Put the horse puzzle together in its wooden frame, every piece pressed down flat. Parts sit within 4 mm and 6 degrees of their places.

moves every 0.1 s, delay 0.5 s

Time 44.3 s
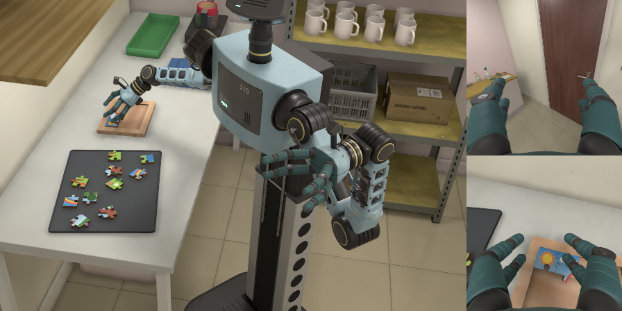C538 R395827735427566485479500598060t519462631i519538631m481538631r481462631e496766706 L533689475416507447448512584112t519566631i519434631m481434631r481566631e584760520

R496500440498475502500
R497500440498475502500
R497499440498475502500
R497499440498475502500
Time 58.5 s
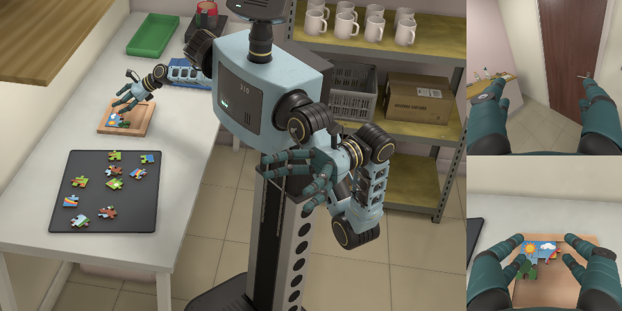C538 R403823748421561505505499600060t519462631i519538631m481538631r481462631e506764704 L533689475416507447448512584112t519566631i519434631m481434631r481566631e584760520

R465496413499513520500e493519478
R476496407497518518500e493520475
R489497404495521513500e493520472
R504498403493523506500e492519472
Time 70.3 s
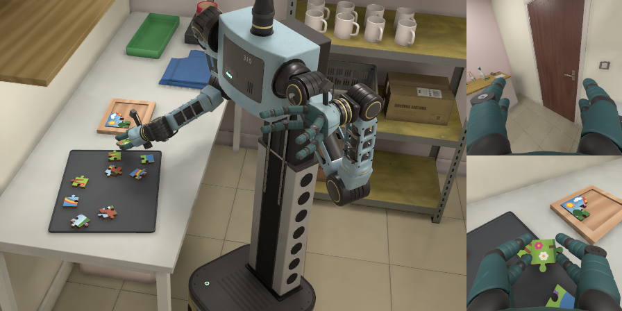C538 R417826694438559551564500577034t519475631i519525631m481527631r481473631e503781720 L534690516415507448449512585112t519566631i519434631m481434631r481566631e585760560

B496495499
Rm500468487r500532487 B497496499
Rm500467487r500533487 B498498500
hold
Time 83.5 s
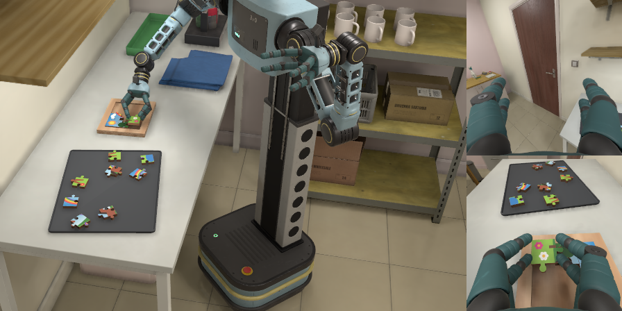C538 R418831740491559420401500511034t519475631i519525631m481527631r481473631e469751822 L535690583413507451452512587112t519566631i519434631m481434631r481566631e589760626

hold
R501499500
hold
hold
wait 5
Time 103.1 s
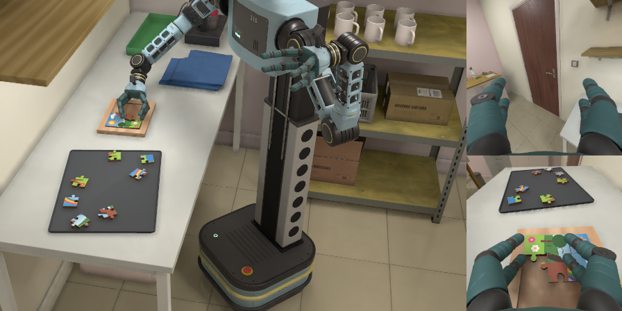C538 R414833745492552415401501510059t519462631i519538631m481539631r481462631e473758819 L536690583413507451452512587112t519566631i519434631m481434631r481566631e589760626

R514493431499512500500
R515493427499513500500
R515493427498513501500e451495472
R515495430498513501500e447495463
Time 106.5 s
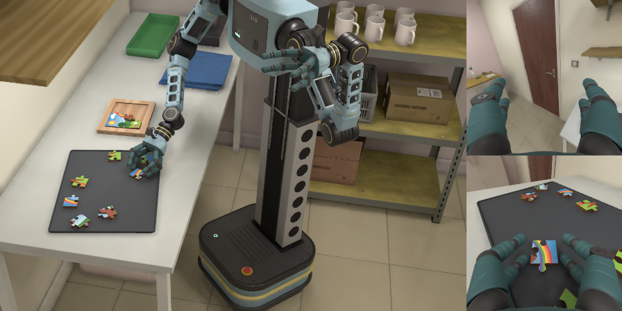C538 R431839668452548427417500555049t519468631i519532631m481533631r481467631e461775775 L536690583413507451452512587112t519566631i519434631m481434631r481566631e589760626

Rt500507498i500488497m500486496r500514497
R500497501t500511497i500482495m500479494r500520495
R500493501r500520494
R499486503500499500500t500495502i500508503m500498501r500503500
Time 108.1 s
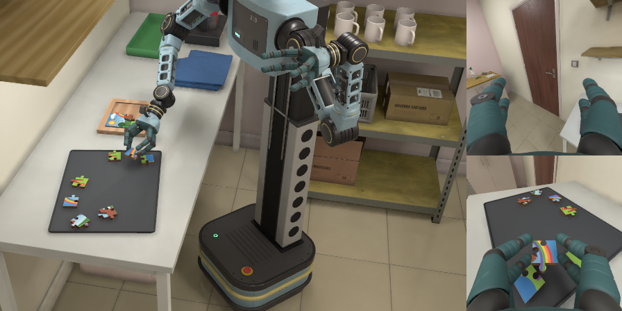C538 R424827687459548423412500547034t519475631i519525631m481529632r481472632e454764794 L536690583413507451452512587112t519566631i519434631m481434631r481566631e589760626

R477503577501491501500m500490498e533503517
R477502576500490501500r500511498
R477502574500490500500m500489497r500511497
R477504573500490500500
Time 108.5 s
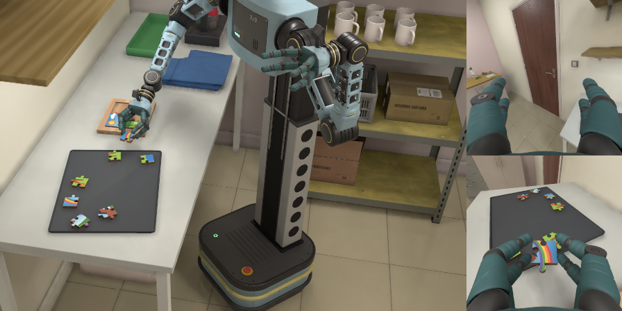C538 R417825707470547417406501535034t519475631i519525631m481528632r481472632e460758810 L536690583413507451452512587112t519566631i519434631m481434631r481566631e589760626

R478507572500491500500m500488497r500512497
R479508568499491500500
R482509559499492500500r500513497
R486509547500494500500m500487497
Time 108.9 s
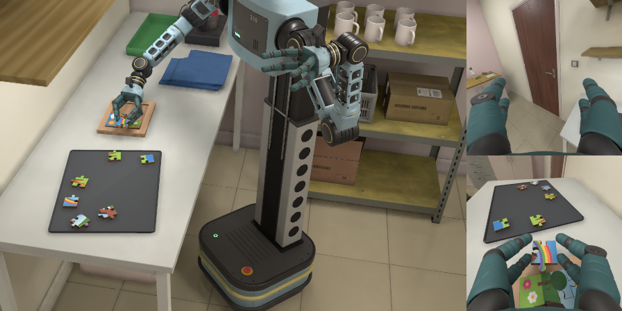C538 R409826731479549415403500524034t519475631i519525631m481528632r481472632e472760817 L536690583413507451452512587112t519566631i519434631m481434631r481566631e589760626

R491509533500496500500
R495508521m500486497r500514497
Rm500486496r500514496
Rm500485496r500515496
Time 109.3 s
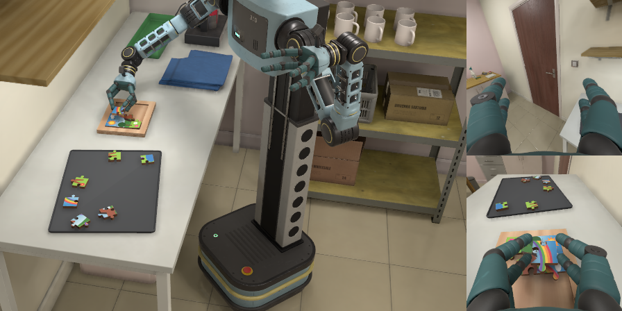C538 R401828753488548413401500513034t519475631i519525631m481528631r481472632e471760817 L536690583413507451452512587112t519566631i519434631m481434631r481566631e589760626

R501501502
hold
Rm500484496r500516496
hold
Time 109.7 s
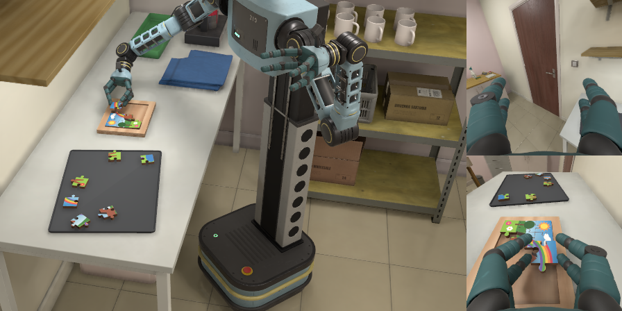C538 R397830764492548413400500509034t519475631i519525631m481528631r481472632e465761811 L535690583413507451452512587112t519566631i519434631m481434631r481566631e589760626

R501500500501499500500
R501502499503499500500m500483495r500517495
R501504498505498500500
R501505498505499499500m500482495r500518495
R501504498
R501503499
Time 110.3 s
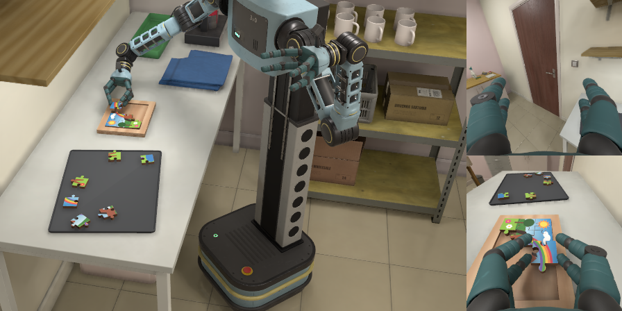C538 R397831764492548413400500509034t519475631i519525631m481528631r481472631e465761811 L535690583413507451452512587112t519566631i519434631m481434631r481566631e589760626

R501503500m500481495r500519495
R501503501
R501503501r500520494
Rm500480495
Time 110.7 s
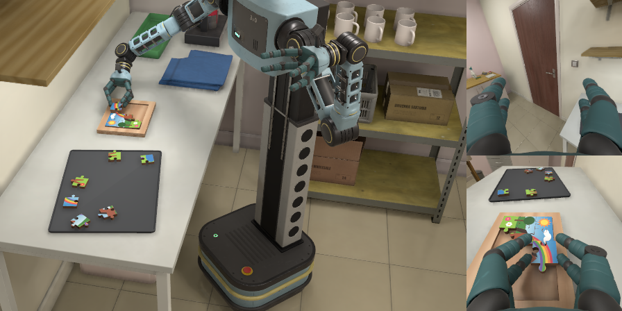C538 R397832764494552415400500507034t519475631i519525631m481527631r481473631e464761811 L536690583413507451452512587112t519566631i519434631m481434631r481566631e589760626

hold
Rm500479494
Rr500521494
hold
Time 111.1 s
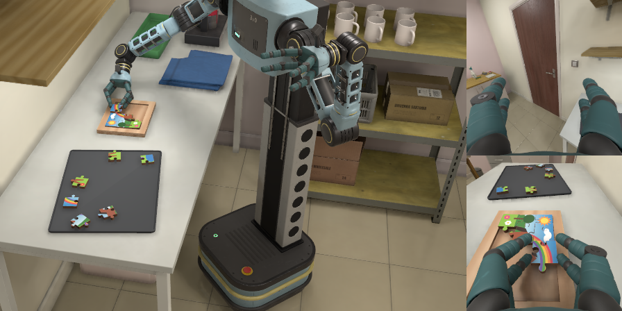C538 R397833764494553415400500507034t519475631i519525631m481527631r481473631e464761810 L535690583413507451452512587112t519566631i519434631m481434631r481566631e589760626

Rm500478494
Rt500489500i500511500m500489496r500511496
R501499500501500500500t500487500i500513500m500493497r500507497
Rm500495497r500505497
Rm500497498r500504498
R501500500m500498499r500502499
Rm500500499r500500499
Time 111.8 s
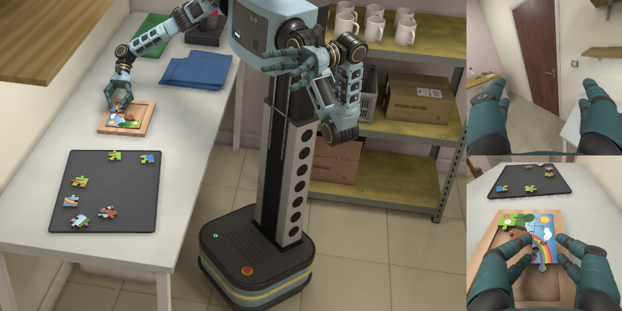C538 R397834764494553415400500507034t519475631i519525631m481527631r481473631e464762810 L536690583413507451452512587112t519566631i519434631m481434631r481566631e589760626

Rm500502500r500498500
R501499500m500503500r500497500
Rm500504501r500496501
R501498501m500507501r500493501
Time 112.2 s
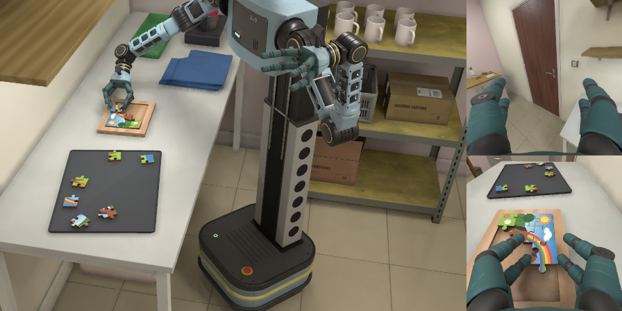C538 R397834763494554416400500507058t519462631i519537631m481528630r481472630e464761810 L536690583413507451452512587112t519566631i519434631m481434631r481566631e589760626

hold
Rm500505501r500495501
hold
hold
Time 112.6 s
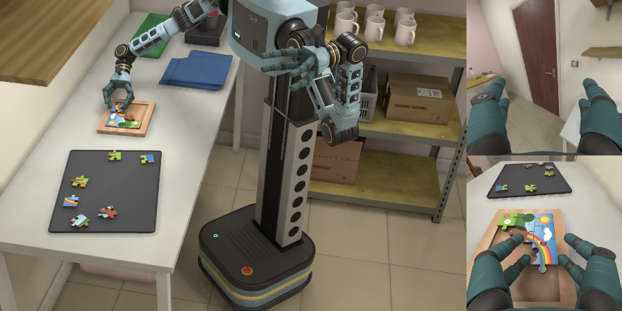C538 R397834763494554416400500507059t519462631i519538631m481530630r481470630e464761810 L535690583413507451452512587112t519566631i519434631m481434631r481566631e589760626

R501493500
R502488499e502490511
R510487496500500499500
R520490493500499498500
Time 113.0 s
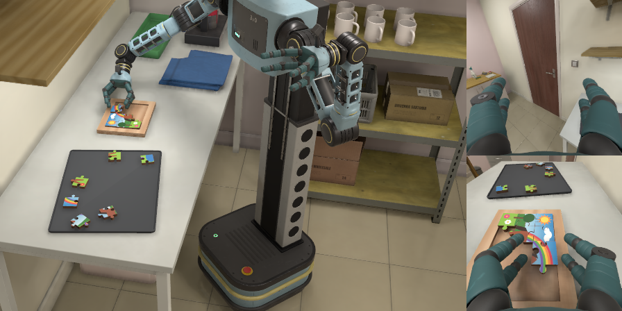C538 R397834764494554416400500507059t519462631i519538631m481537631r481463631e464761810 L536690583413507451452512587112t519566631i519434631m481434631r481566631e589760626

R528495490500499496500
R530499489499500496500
R523503492
R513505495499500498500
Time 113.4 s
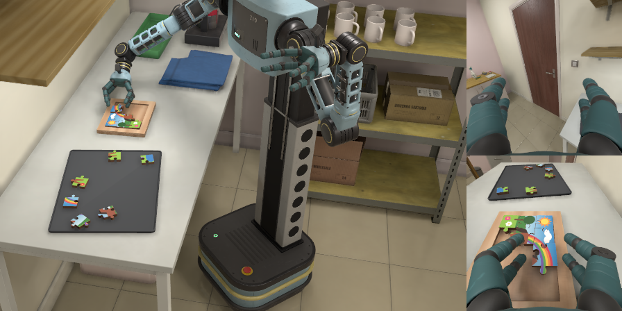C538 R397832763494554416400500507059t519462631i519538631m481538631r481462631e464760812 L535690583413507451452512587112t519566631i519434631m481434631r481566631e589760626

R505506498
R503507499
R502508500
R502510499m500501500
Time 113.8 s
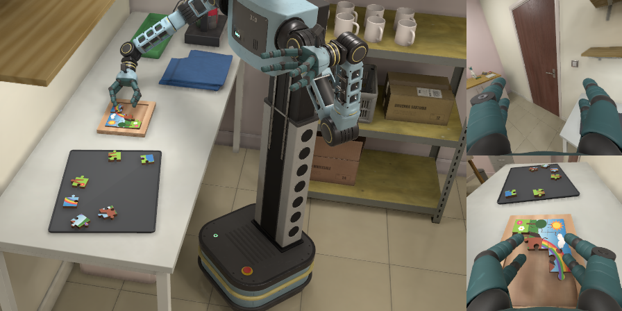C538 R406830760496554416400504507059t519462631i519538631m481538631r481462631e469756818 L536690583413507451452512587112t519566631i519434631m481434631r481566631e589760626

hold
R502509499
hold
R501508500m500501501
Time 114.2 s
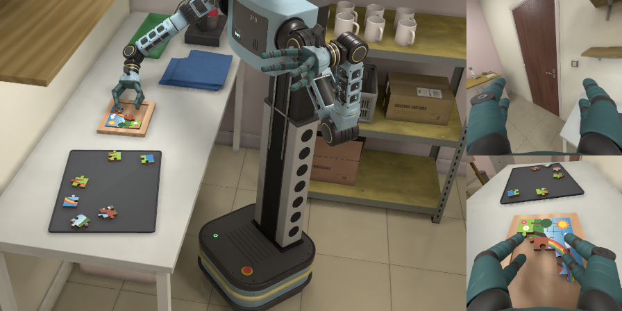C538 R408832760497554416400505507060t519462631i519538631m481537631r481462631e470757818 L536690583413507451452512587112t519566631i519434631m481434631r481566631e589760626

hold
hold
R501500500
R500494500m500502502
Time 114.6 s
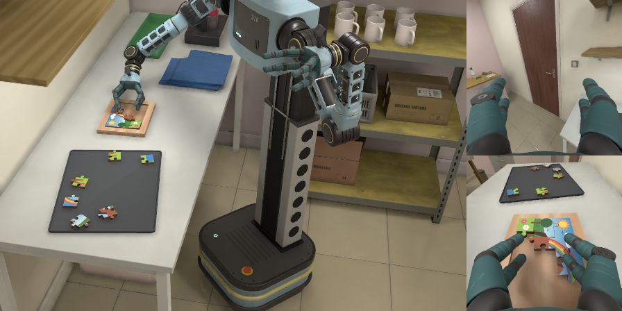C538 R408833759495553416400503507060t519462631i519538631m481538630r481462631e470758817 L537690583413507451452512587112t519566631i519434631m481434631r481566631e589760626

R496491498
R492491495
R491494494m500499500
R491498493
R494502495m500499499
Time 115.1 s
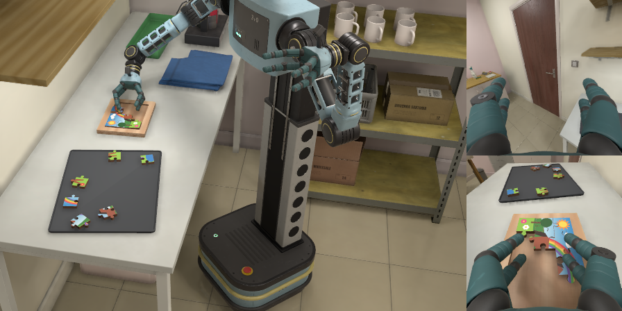C538 R408833759495554416400502507060t519462631i519538631m481538630r481462631e471758818 L537690583413507451452512587112t519566631i519434631m481434631r481566631e589760626

R496505497m500499499
R500505500
R501503501
R502502502
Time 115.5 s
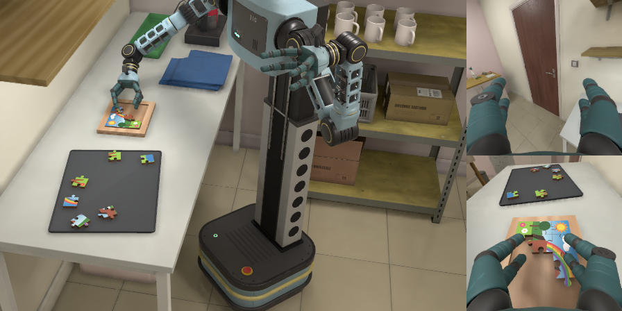C538 R406831758497554416400505507060t519462631i519538631m481540632r481462631e469757818 L535689583413507451452512587112t519566631i519434631m481434631r481566631e589760626

R501502502
R500502501
R500504500
R499506499
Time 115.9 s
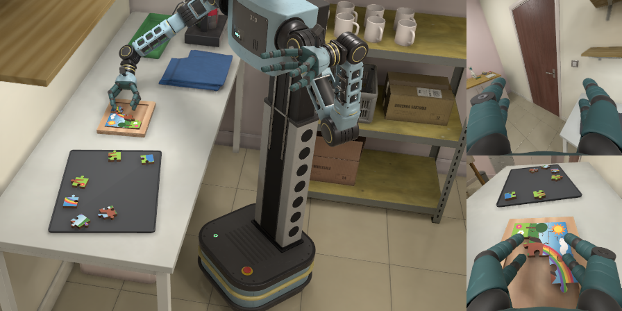C538 R404831757497554416400505507060t519462631i519538631m481538631r481462631e468759816 L536690583413507451452512587112t519566631i519434631m481434631r481566631e589760626

R499509498
R499509498m500501501
hold
hold
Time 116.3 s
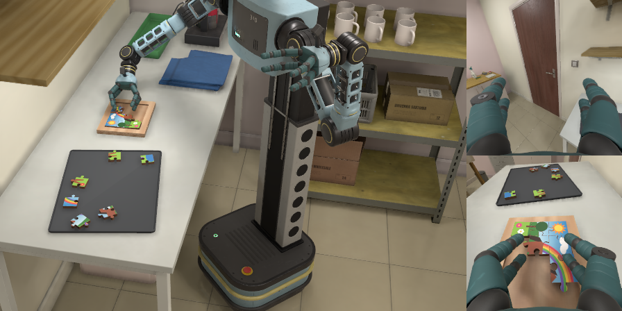C538 R405832757497554416400505507060t519462631i519538631m481538631r481462631e468759815 L536690583413507451452512587112t519566631i519434631m481434631r481566631e589760626

Rm500502501
Rm500503501
hold
R501501500m500503501
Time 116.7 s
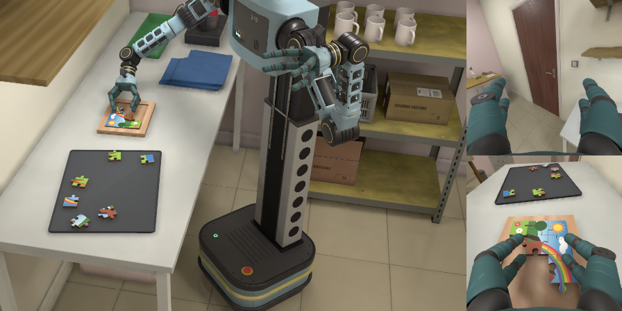C538 R404833757496554416400504507060t519462631i519538631m481537631r481462631e468760814 L536690583413507451452512587112t519566631i519434631m481434631r481566631e589760626

R500497500m500504501
R502494502
R506493505
R511494508m500501500
R514497510m500499499
R513502510
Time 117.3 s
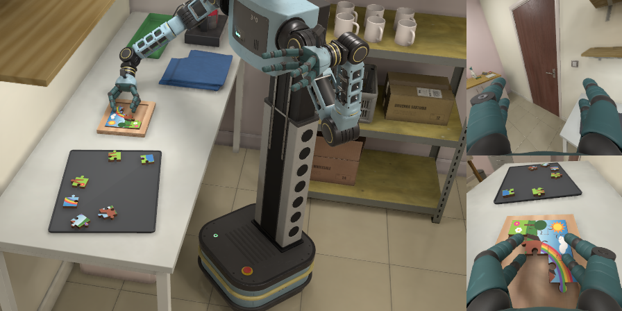C538 R404834757496554416400504507060t519462631i519538631m481537631r481462631e468760814 L536690583413507451452512587112t519566631i519434631m481434631r481566631e589760626

R508508506e502500501
R505510503m500499500e499502497
Re498502497
hold
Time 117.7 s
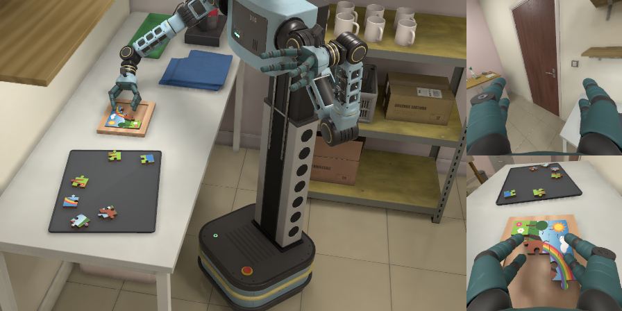C538 R405832758497554416400505507060t519462631i519538631m481540632r481462631e469759816 L535690583413507451452512587112t519566631i519434631m481434631r481566631e589760626

hold
hold
hold
R500502500
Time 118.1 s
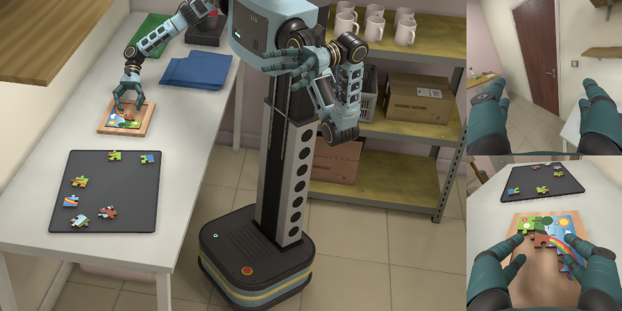C538 R408833760497553416400505507060t519462631i519538631m481538631r481462631e470758818 L536689583413507451452512587112t519566631i519434631m481434631r481566631e589760626

R500501500
R499501501
R499501501m500500501
R499501501
R500500501
R500497501501500502500
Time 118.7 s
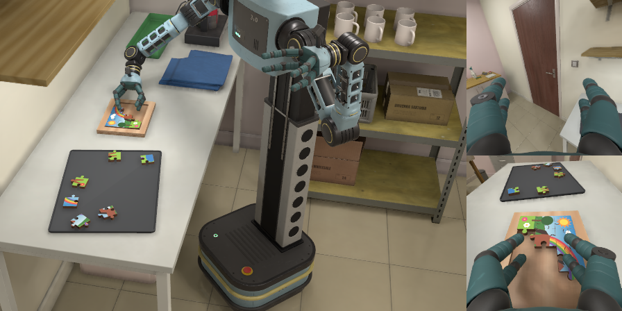C538 R409834760496553416400504507060t519462631i519538631m481538631r481462631e470758817 L536690583413507451452512587112t519566631i519434631m481434631r481566631e589760626

R501493500501500505500
R501489496m500502500
R501486491500499503500m500501500
R500487481500498501500
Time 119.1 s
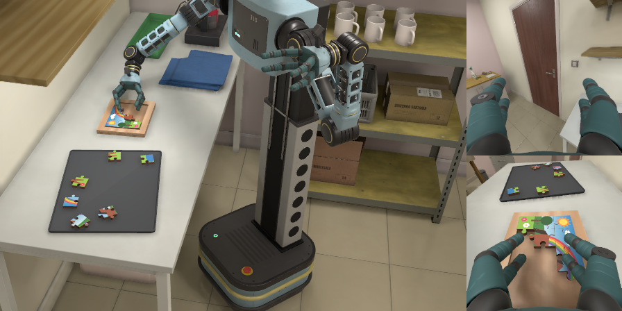C538 R408833760497554416400504507060t519462631i519538631m481537631r481462631e470758817 L536690583413507451452512587112t519566631i519434631m481434631r481566631e589760626

R498488471501497501500
R496490457501496500500
R496492446501495500500
R495493439501495500500
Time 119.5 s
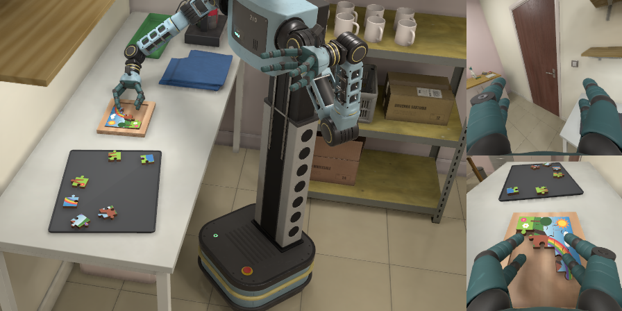C538 R408832760495554416400501507060t519462631i519538631m481538632r481462631e471757819 L535690583413507451452512587112t519566631i519434631m481434631r481566631e589760626

R495495437502495500500
R495496436502494500500
R495497436502494500500
R496499436501494501500e477513464
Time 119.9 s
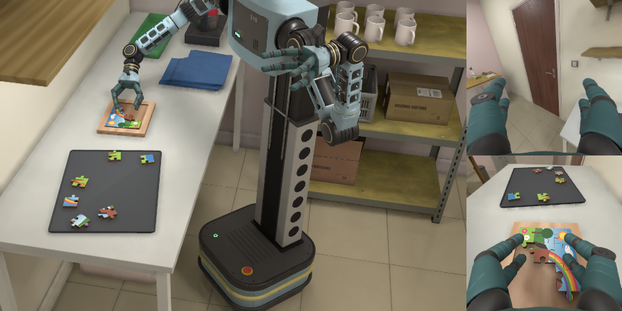C538 R408828752496555416400500504060t519462631i519538631m481538632r481462631e470755819 L536689583413507451452512587112t519566631i519434631m481434631r481566631e589760626

R496501436501495501500e477513460
R496504436501495501500e478513455
R495507438502495500500e480514450
R496509444502495500500
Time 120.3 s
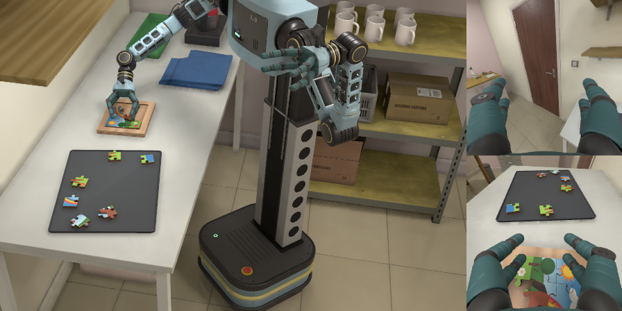C538 R407827732502556417400500498060t519462631i519538631m481538632r481462631e464759812 L536690583413507451452512587112t519566631i519434631m481434631r481566631e589760626

R497510453502496500500
R498510467501497501500
R499509478501498501500
R500506489
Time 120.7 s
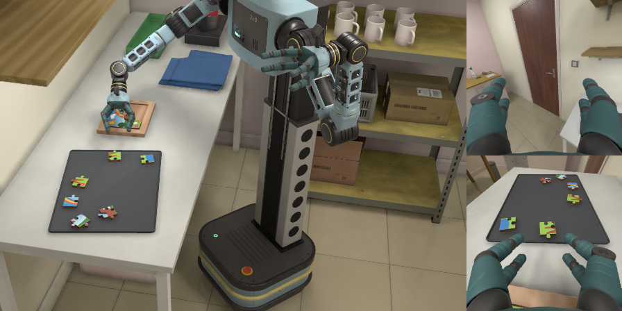C538 R406827711507557418400500492060t519462631i519538631m481538632r481462631e457764799 L536690583413507451452512587112t519566631i519434631m481434631r481566631e589760626

hold
hold
hold
hold
